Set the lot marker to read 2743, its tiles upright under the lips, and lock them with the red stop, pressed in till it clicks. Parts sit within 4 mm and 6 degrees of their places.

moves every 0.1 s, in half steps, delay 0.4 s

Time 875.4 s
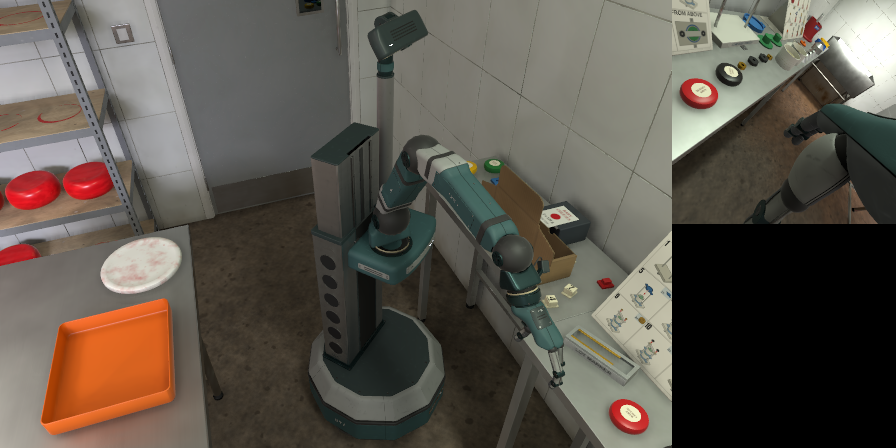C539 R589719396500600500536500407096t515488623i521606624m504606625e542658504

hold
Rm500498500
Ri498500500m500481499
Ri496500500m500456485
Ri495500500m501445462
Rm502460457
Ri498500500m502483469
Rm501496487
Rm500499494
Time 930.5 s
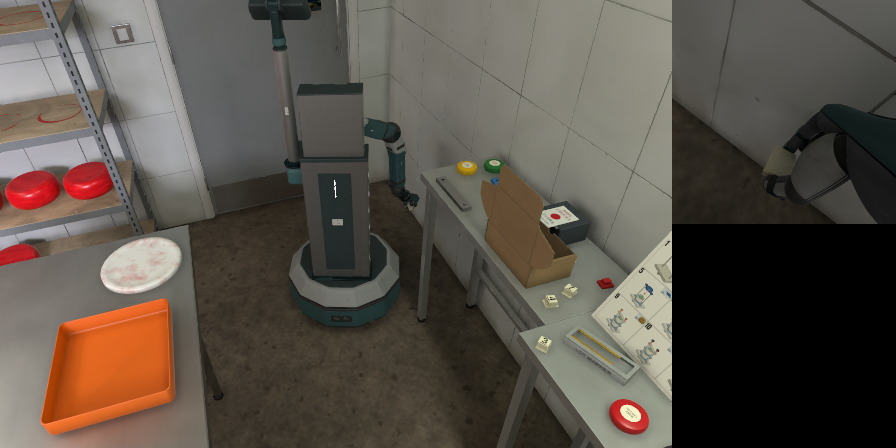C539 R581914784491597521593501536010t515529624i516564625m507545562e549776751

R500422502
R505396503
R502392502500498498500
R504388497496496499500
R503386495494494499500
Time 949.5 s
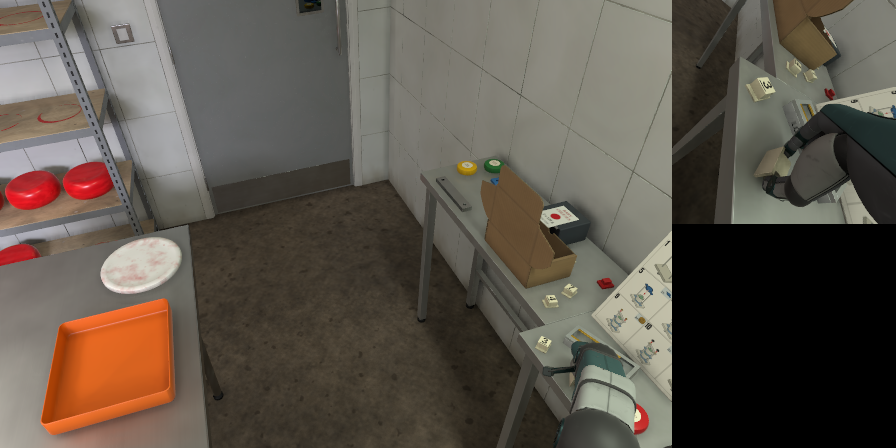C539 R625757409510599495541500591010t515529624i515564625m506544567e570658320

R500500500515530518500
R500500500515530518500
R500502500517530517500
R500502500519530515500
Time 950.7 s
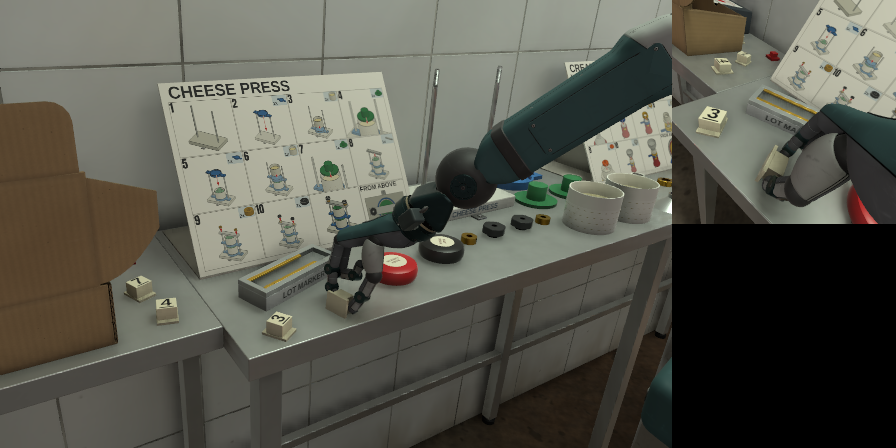C523 R507602422472592473430500572010t515528624i515564625m506544567e611502396

R498478502505494494500
R496476504512484485500
R494482503516478480500
R493486505521474478500
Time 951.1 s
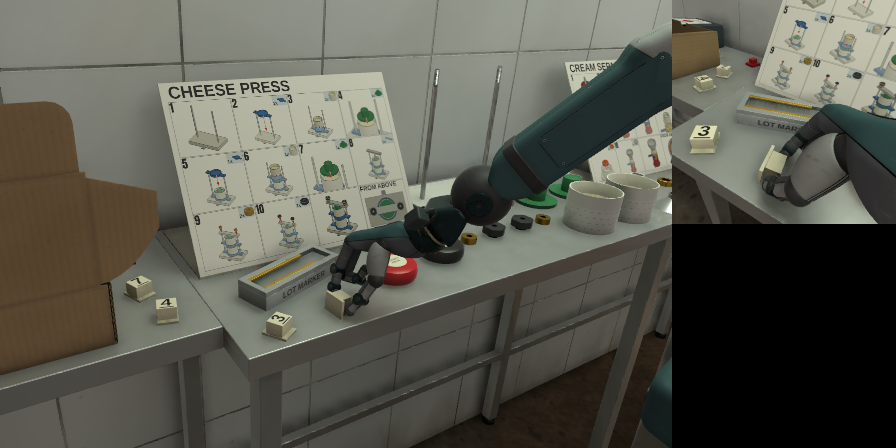C523 R507602422457585468440500580010t515528624i515564625m506544567e613502396

R493490505520472480500
R495492506520470482500
R494494503520470482500
R494496503522468484500
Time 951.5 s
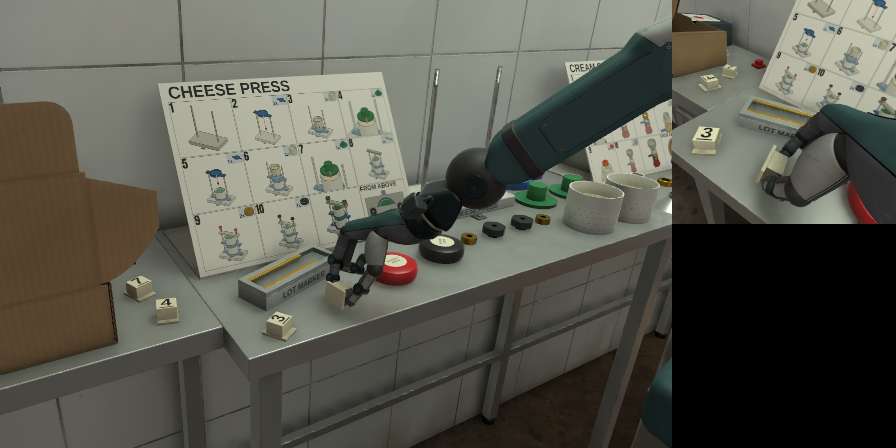C523 R506598422470591472431500573010t515528624i515564625m506544567e613501396

R496498504522468486500
R496498504521468488500t499503499i501496499
R496498504521468490500
R496500504521468492500
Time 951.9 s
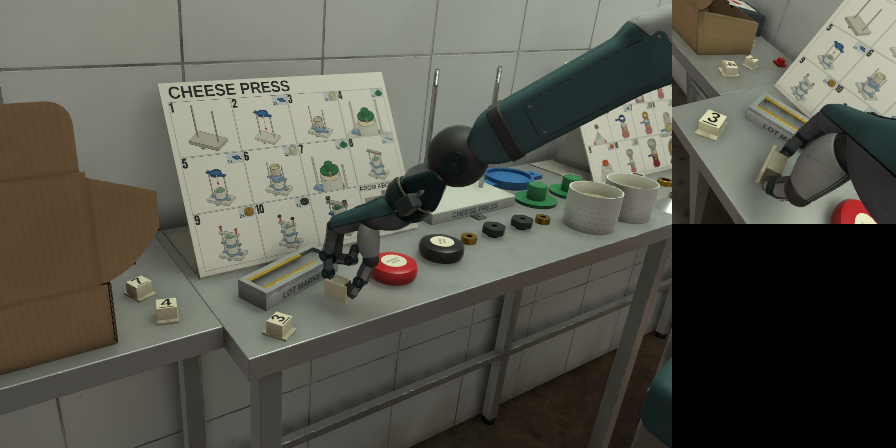C523 R506597424488598482418500557010t515528624i515564625m506544567e611502396

R498500504521468492500
R498500502523468494500
R498500502523468496500
R500500502523468496500
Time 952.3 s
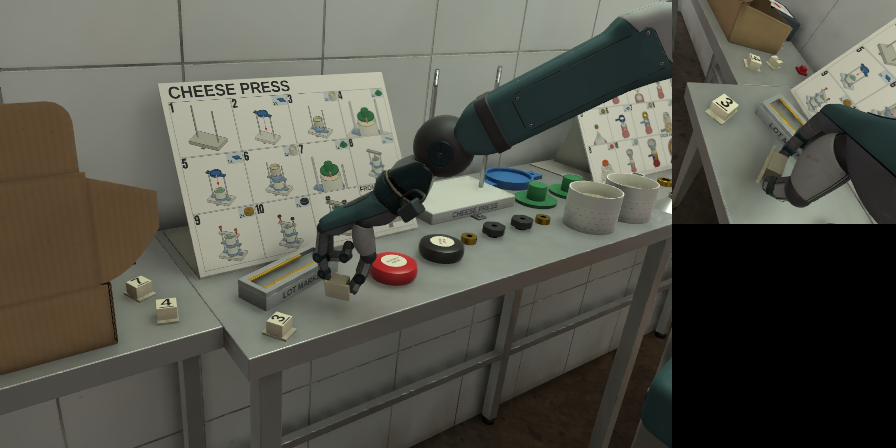C523 R506597425498600496407500536011t515528624i516564625m506544567e609503397

R500500502523468496500
R500500502524470499500
R500502502524470501500
R502502502526470503500
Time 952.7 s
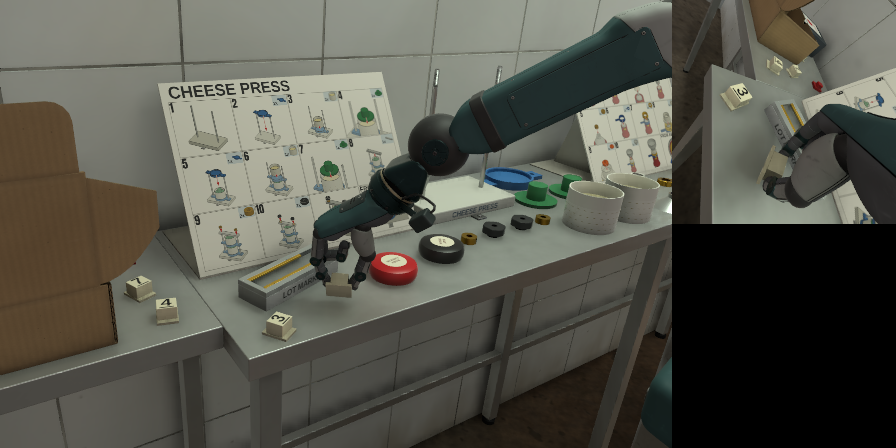C523 R505597427501599512401500514011t514528624i516564625m506544567e608503397

R502502502528470503500t501504500
R504502502528472505500
R502504502528472505500
R502504502529474507500
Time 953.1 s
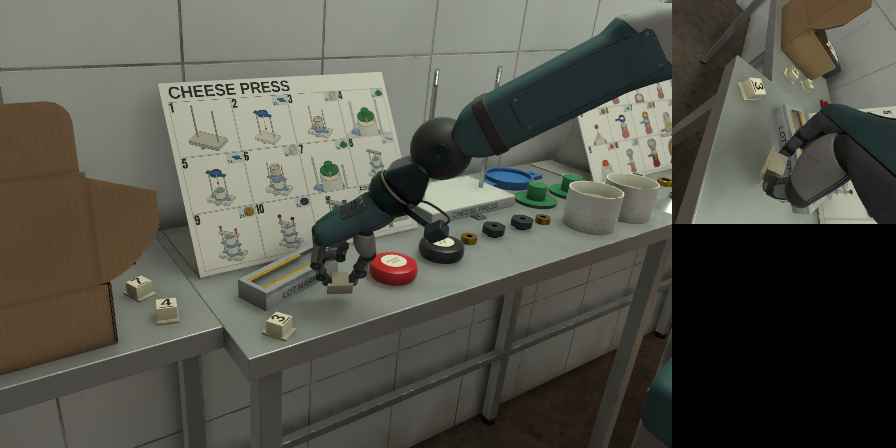C523 R505597428498596529400500492011t514528624i516564625m506544567e609503396

R504504502529476509500
R504504502529478511500
R504506500529478513500
R502508500525484511500
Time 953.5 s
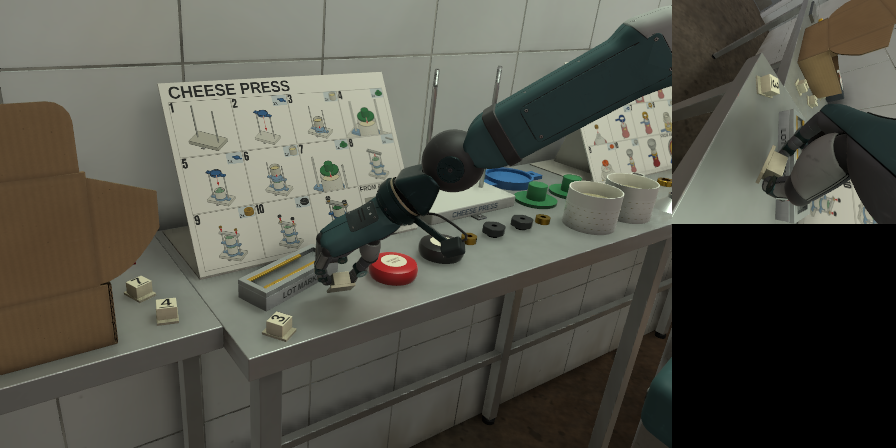C523 R505597429487588546404500472011t515528624i516564625m506544567e611502395

R504508500519488508500
hold
R500502500504498502500
hold
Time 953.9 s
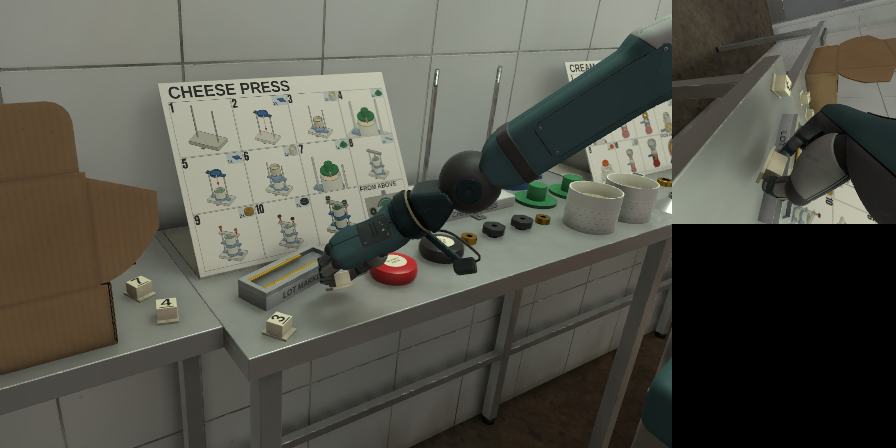C523 R505598430471575560410500457011t515528624i516564625m506544568e612502395

R500500500
hold
R502504500506496503500
R502508498513492508500
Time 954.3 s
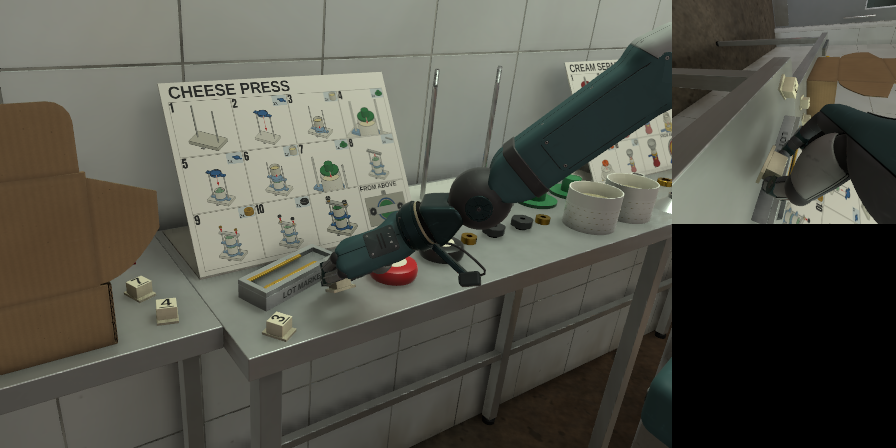C523 R505598430467570563412500453011t515528624i516564625m506544568e612502395

R502512498517490510500
R502514498517492510500
R502510496
R505506492502498500500
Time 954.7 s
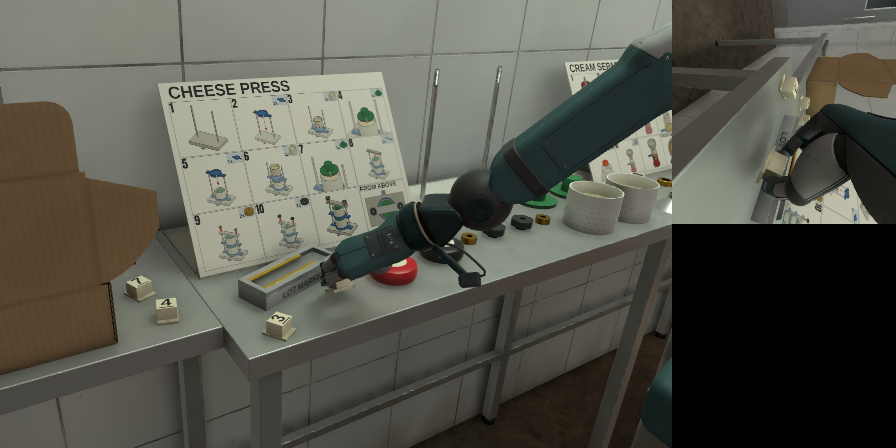C523 R505599430465568564412500452011t515528624i516564625m506544568e611502395

R505504492
R505504492498500498500
hold
R502500498498500500500
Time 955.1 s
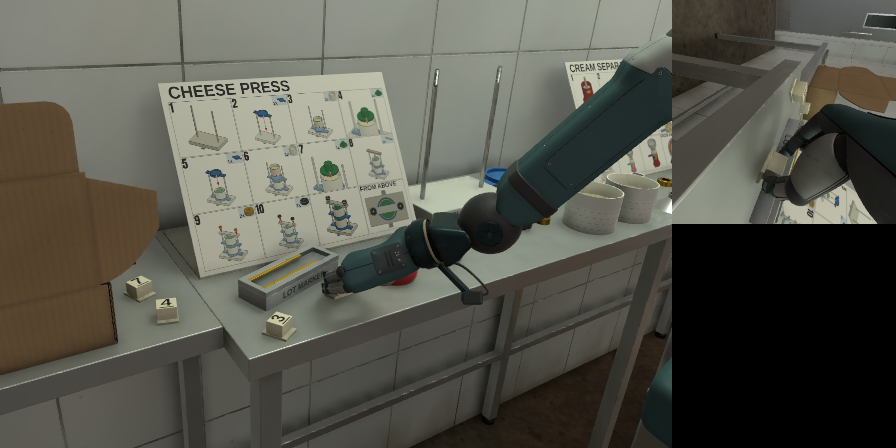C523 R506601430458560568415500448011t515528624i516564625m506544568e610502395

hold
R500500500
Rt501503499i500498500
Rt500501500i500499500
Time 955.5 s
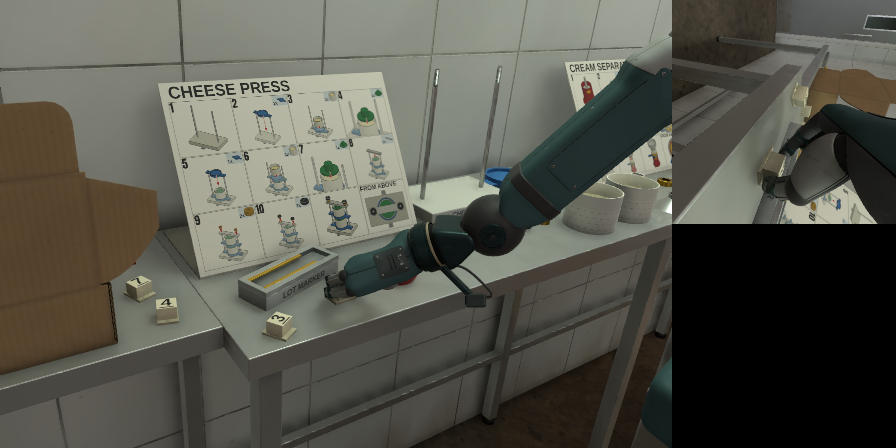C523 R506601428458561567415500447011t515528624i516564625m506544568e610502395

Rt500499500i500501500
Rt500496500i500503500
Rt500495500i500505500
Rt500491500i500510500m500500502
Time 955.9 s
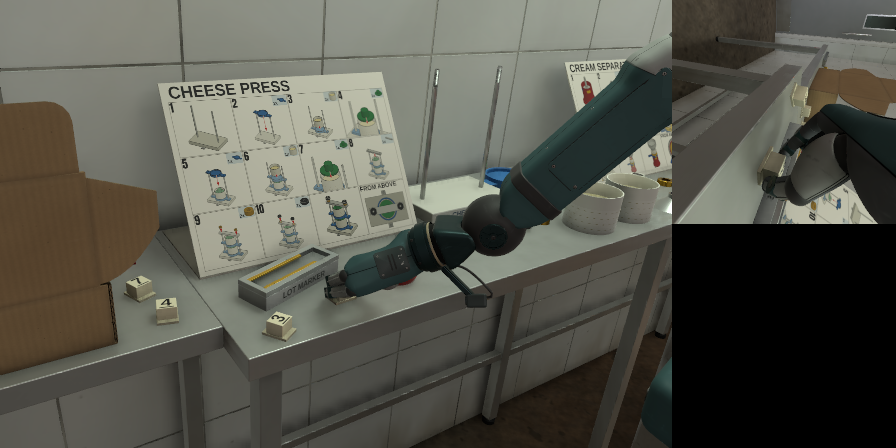C523 R506601428459561567415500448011t515528624i516564625m506544568e610502395

Rt500493500m500499504
Rm500499505
Rm500500504
hold
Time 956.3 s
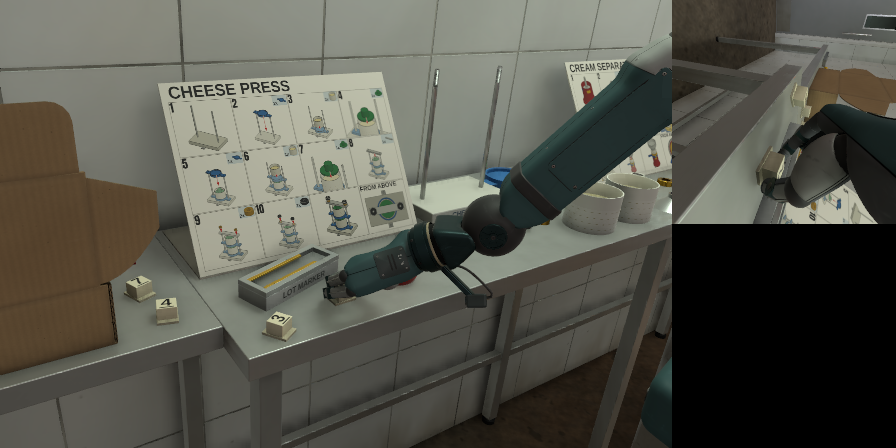C523 R506601428459561567415500448017t515524624i516568625m506544568e610502395

R500498500
R500490500494504497500m500500501
R498482502487508492500
R498480504477512487500
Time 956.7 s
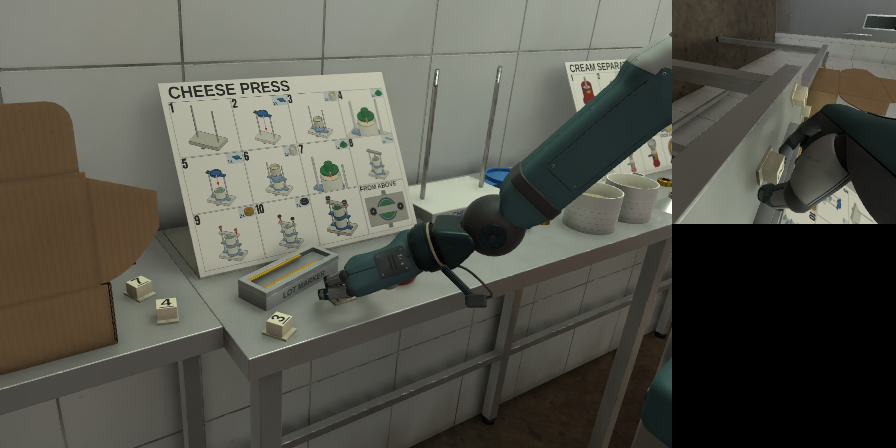C523 R506601428459561567415500448026t515518624i516575625m506544573e610502395

R498484504474516485500
R498486504470520485500
R498488504469522487500
R498490504469524489500
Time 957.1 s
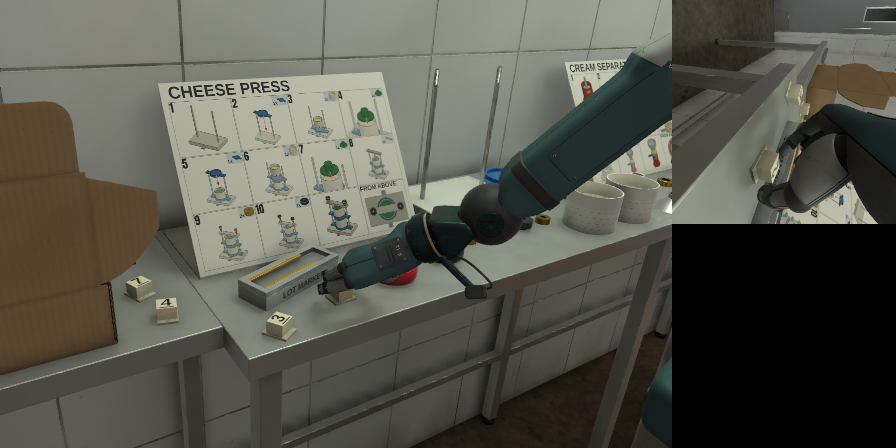C523 R506599429465569564412500452026t515518624i516575625m506544574e612501394

R498494504471526489500
R497494506471526491500
R497494506473528493500
R499494506472530495500
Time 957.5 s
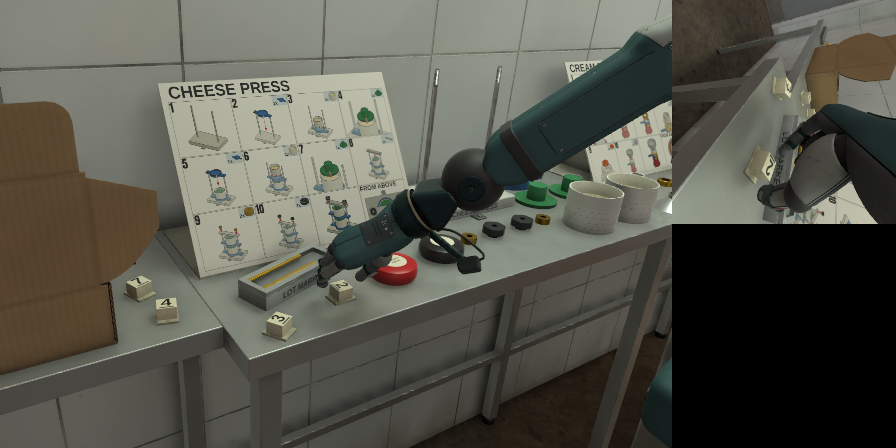C523 R507597429481584551406500466026t515518624i516575625m506544574e613501395

R499496506474530497500
R499498506476530497500
R501498506476530499500
R501498506476532501500
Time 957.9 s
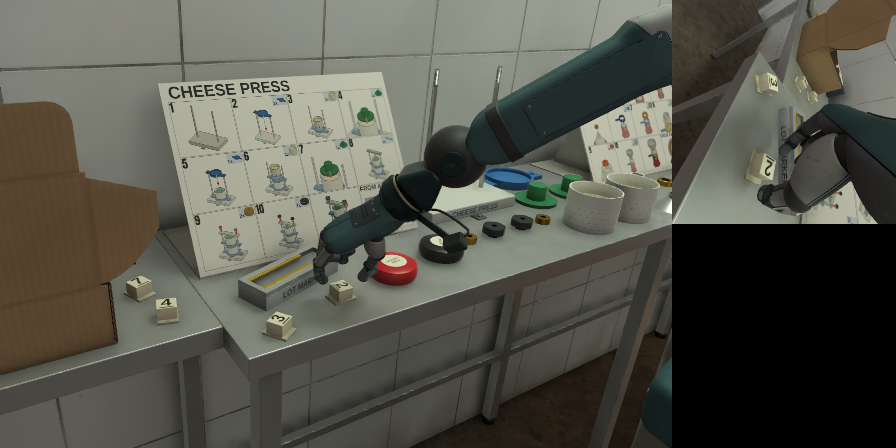C523 R507596429495593536401500485026t515518624i516575625m506544574e611502396

R503496506478532502500
R503498506477532504500
R503498506477532506500
R504498504477534506500
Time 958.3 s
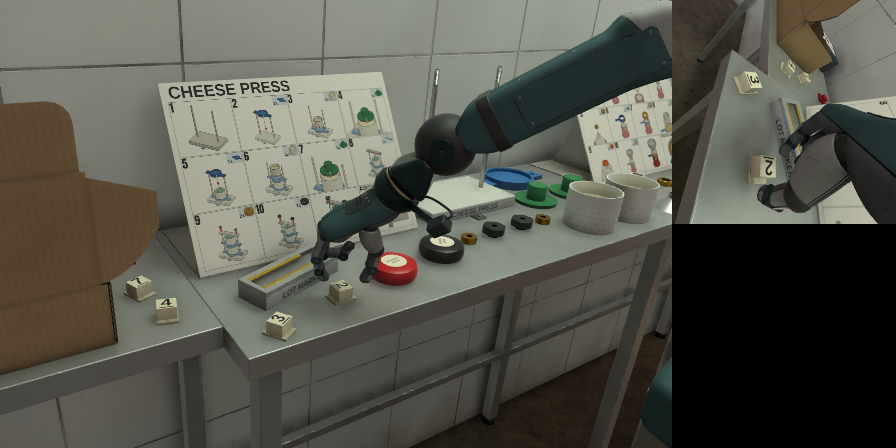C523 R507596430501598519400500507026t515518624i516575625m506544574e610502397

R504498504479532506500
R505500507479532508500
R505500507481532510500
R506498505481532512500
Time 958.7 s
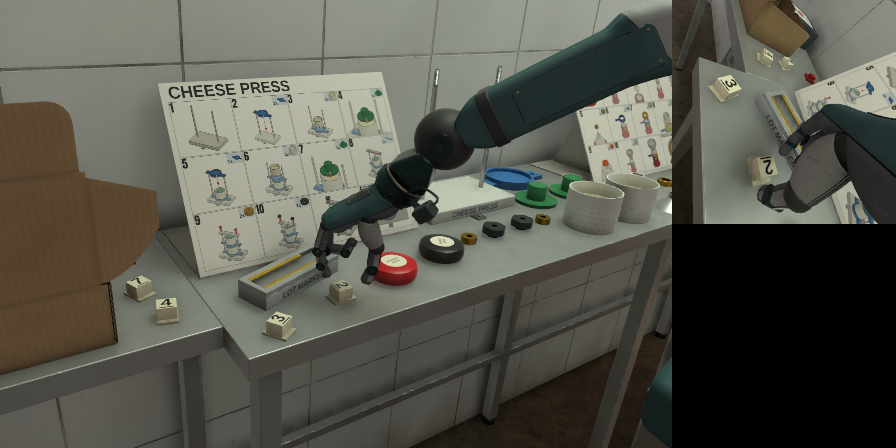C523 R508596430501600502405500530026t515518624i516575625m506544574e610502397

R506498505481532512500
R508500505480532514500
R508500505480532516500
R508500503482530516500
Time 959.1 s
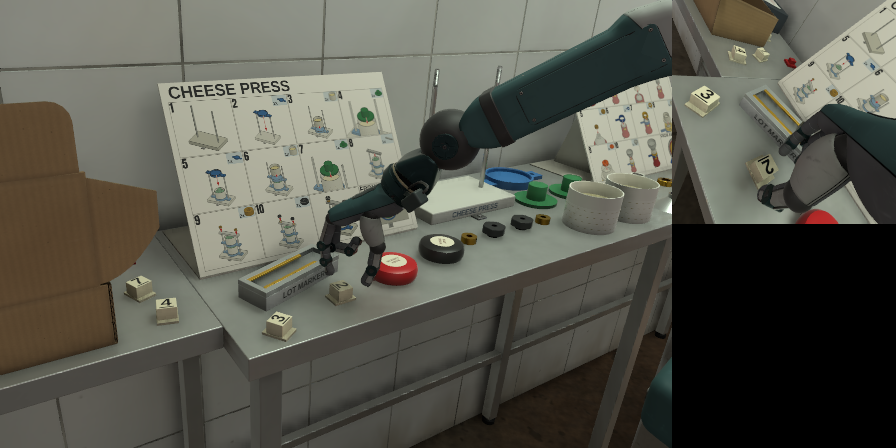C523 R508595430493599489414500551026t515518624i516575625m506544574e611502397

R508500505482530518500
R508500505482530520500
R510502503484526520500
R508502501486522517500
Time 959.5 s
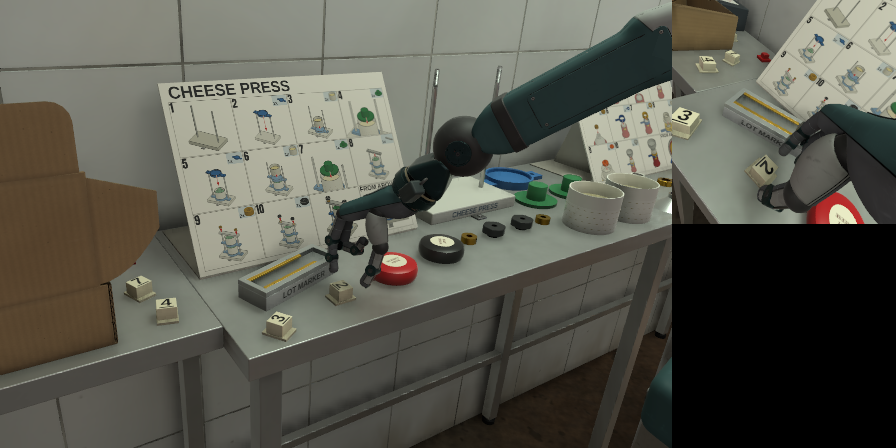C523 R509595431479595478428500569026t515518624i516575625m506544574e614501397

R504502500490516513500
R502500502495508508500
hold
hold
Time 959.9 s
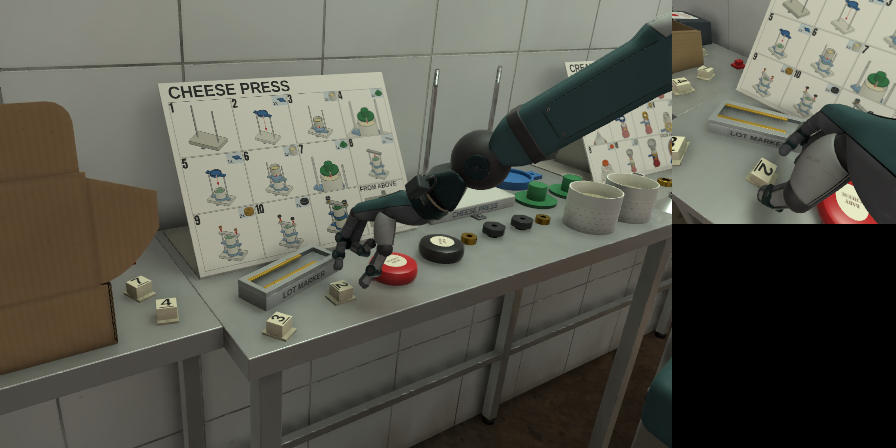C523 R510595431462588473442500582026t515518624i516575625m506544574e617500396

R500500500500500500500
R498502498t500505500i499495500
R491514495500500502500
R481524492500498502500t500505500i500495500
R481524492t500504500i500494500
R489516493t500504500
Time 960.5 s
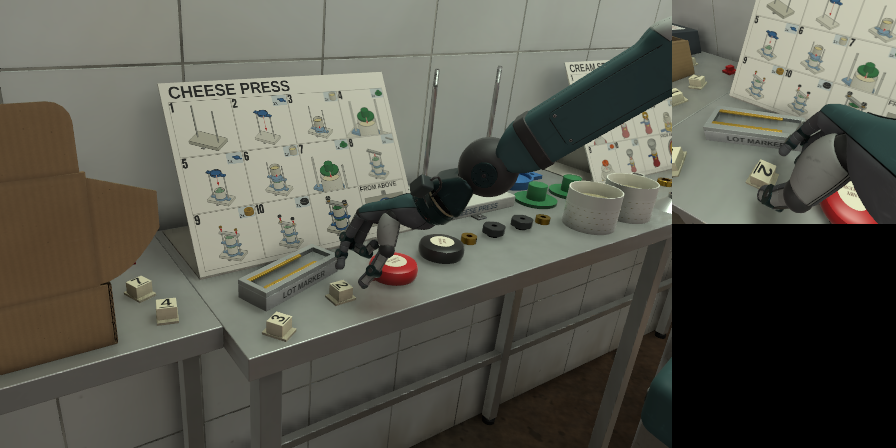C523 R510595431458586472445500584026t515518624i516575625m506544574e617500396

R496508496500500502500t500504500i500494500
Rt500505500i500494500
Rt500505500i500494500
Rt500502499i500497499
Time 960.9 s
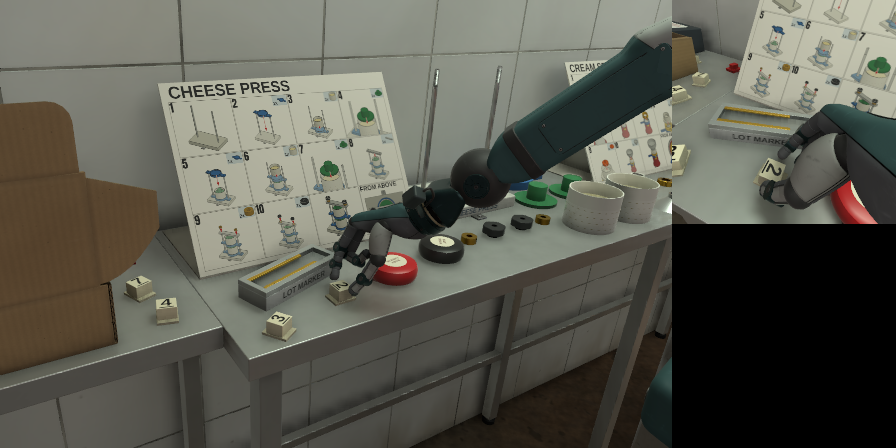C523 R507599430457586471444500583017t515524625i515568626m506544574e613502397

Rt500507498i501493497m500500498
Rt501511497i502489496m500500497
R500500500500500498500m500500497
R498500500505494492500t500509498i501492498m500500497
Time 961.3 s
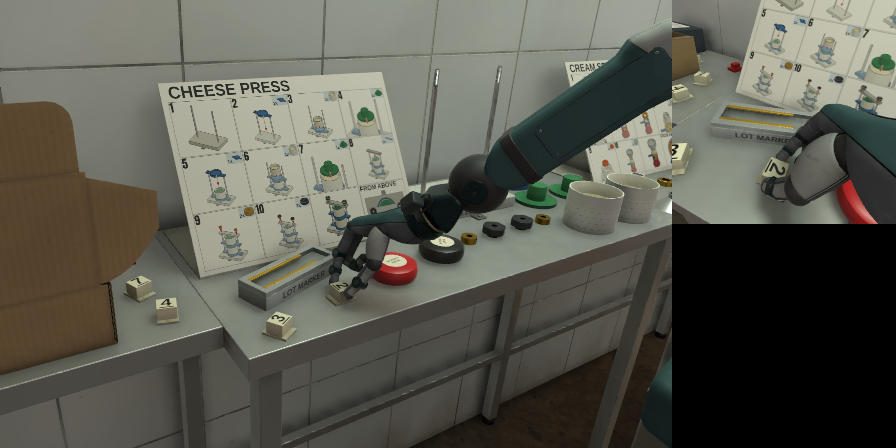C523 R507600429456585471444500583012t515527625i515565626m506544574e612502397

R496500500510486487500t500507498i501494498m500500497
R494500499514480483500t500506499m500500497
R494498497516476480500i501495499m500500497
R496498498518472480500t500505499m500500497
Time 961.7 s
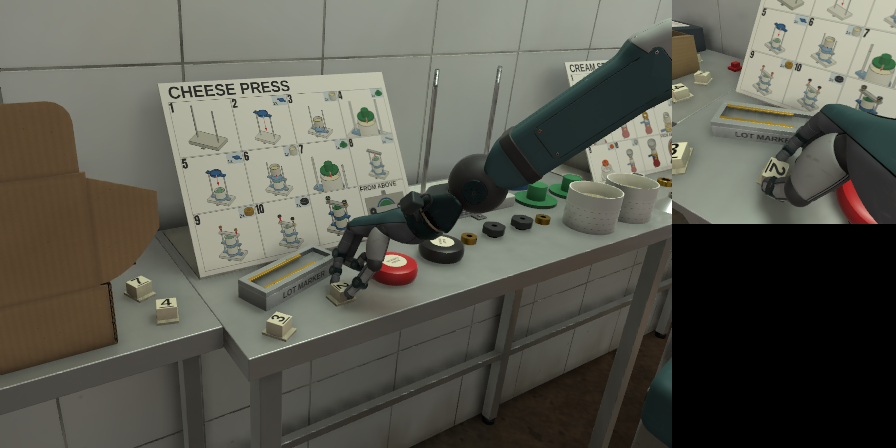C523 R507600429459586471443500582011t515527624i515563625m506544571e612502397

R496500498518472482500i500495499m500500497
R494500497518472484500i500495499m500500499
R494500497518470484500t499504499
R496500496520470486500
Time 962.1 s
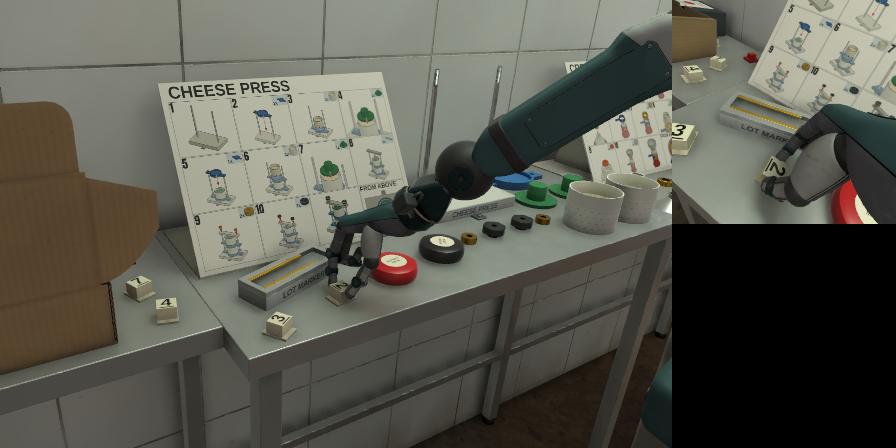C523 R507600429475594476430500572012t516527624i516564625m506544567e610502398

R496500496519470488500m500500501
R496500496519470490500
R496500496519468490500t500504499i501496499
R498500496521468490500
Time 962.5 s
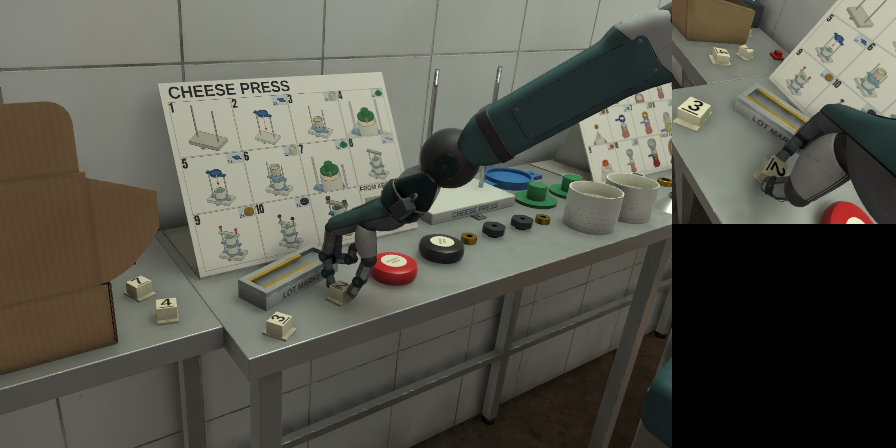C523 R506600429490598485417500555012t516527624i515564625m506544566e608503398

R498500496521468492500
R499500494521468494500m500500501
R499500494521470494500
R499502494521470496500
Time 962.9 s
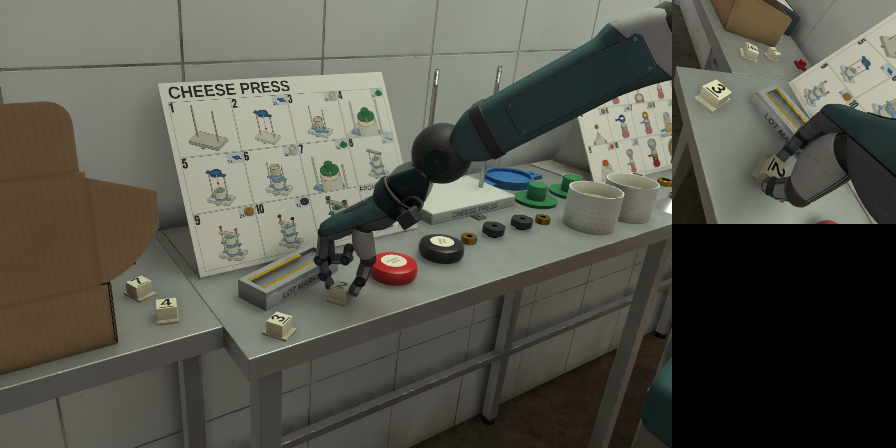C523 R506600429499600498407500536012t515527624i515564625m506544566e607503398

R498502496522470498500
R501502494522470498500
R503502494524470499500
R503502494524470501500
